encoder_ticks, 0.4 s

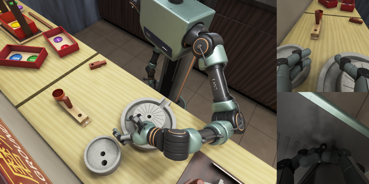R joints -39 -7 60 14 -26 130, -40 -128 272, -7 20 -98, -84 -54 -5, 1, tips 0 -19 139, 12 -22 98, -12 21 147. L joints 20 56 104 105 -82 42, 511 281 910, 28 -77 -57, -94 -34 0, 50, tips 0 34 146, 12 -33 147, -12 -33 147. Torso joints 522. Base. Camera 629 511 1491, -36 -46 -81, -82 58 4
1605,1968,2726,2205,1749,3530,1,0,-19,139,12,-22,98,-12,21,147,2274,2681,3236,3243,1115,2520,50,0,34,146,12,-33,147,-12,-33,147,522,0,0,2048

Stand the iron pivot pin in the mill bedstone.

1634,1968,2724,2154,1655,3576,2,0,-19,139,12,-22,98,-12,21,147,2274,2681,3236,3243,1115,2520,50,0,35,146,12,-33,147,-12,-33,147,522,0,0,2048
